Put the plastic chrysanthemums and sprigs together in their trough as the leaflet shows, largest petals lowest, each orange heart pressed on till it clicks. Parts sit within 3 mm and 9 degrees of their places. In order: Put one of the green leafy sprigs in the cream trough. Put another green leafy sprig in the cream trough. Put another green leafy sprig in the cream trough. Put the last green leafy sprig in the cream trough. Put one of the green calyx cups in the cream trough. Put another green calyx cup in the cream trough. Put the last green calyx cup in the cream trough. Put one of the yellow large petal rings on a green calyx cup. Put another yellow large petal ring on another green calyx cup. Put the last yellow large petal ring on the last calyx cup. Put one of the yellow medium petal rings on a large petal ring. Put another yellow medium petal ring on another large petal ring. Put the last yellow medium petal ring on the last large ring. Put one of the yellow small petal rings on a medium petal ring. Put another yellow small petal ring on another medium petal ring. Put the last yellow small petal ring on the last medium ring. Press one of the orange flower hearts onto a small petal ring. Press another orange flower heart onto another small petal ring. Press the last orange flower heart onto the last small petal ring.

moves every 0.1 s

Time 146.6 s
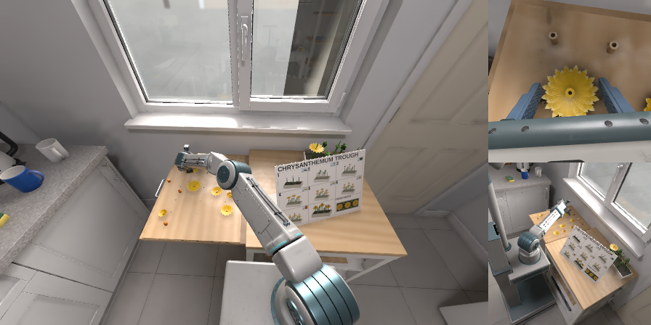C545 R424698431488582555598500522080e495615348 E503546

R500500500500500500490
hold
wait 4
R501490500
R503479500
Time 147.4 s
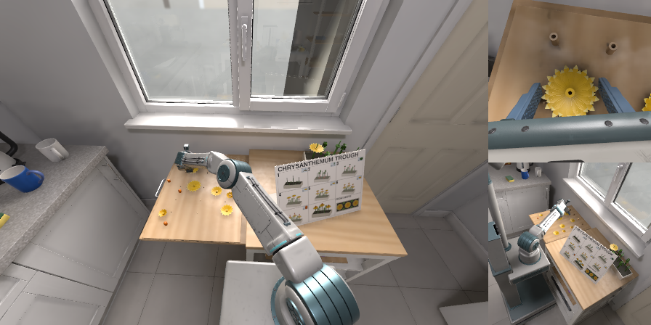C545 R424695431488582555598500522080e495613348 E503546

R513468500
R526464500499501500500
R543463501498502500500
R555467501498503500500e547452508
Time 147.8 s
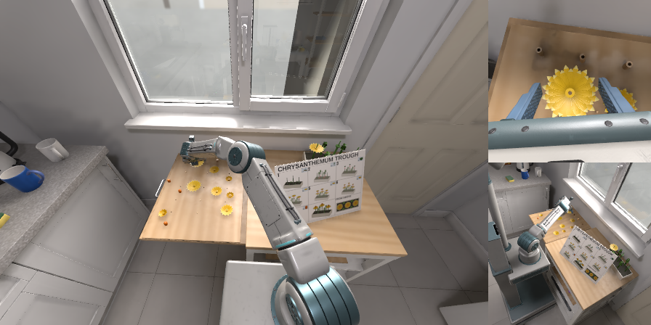C545 R437681432489583555598500520080e505597351 E503546

R563471501498503500500e551454505
R565475500498503499500e549459501
R566477500497504499500e547464497
R565478501497504500500e547468494
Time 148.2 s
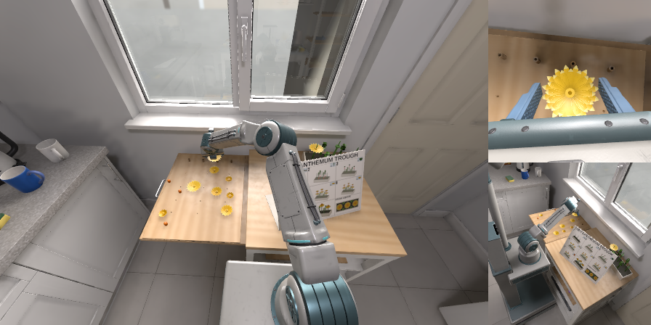C545 R463671432492584553599500515080e525579351 E503546

R566478501498503500500e546471492
R566478501498503500500e545473490
R566479501498503499500e544476488
R565480501498503499500e542479486
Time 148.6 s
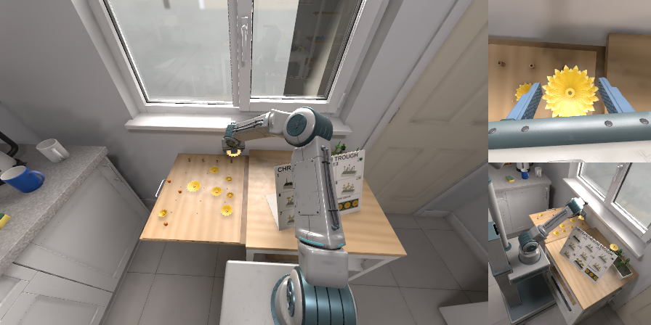C545 R491662433494585552599500511080e544568347 E503546

R565481500498503500500e541482484
R565481500499503500500e541484482
R566482500499503500500e540486481
R566483500499503500500e539488481
